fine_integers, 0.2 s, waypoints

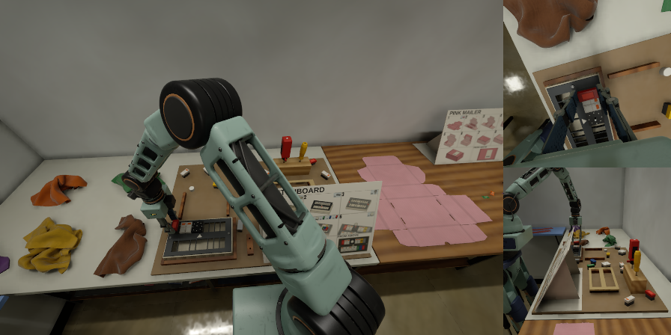R 366 408 107, 0 0 -100, 100 0 0, 43. Base. Camera 0 129 780, 69 -5 -73, -8 -100 0
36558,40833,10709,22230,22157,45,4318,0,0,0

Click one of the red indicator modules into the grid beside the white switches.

36541,40484,10280,22307,22070,55,3439,-61,33,0
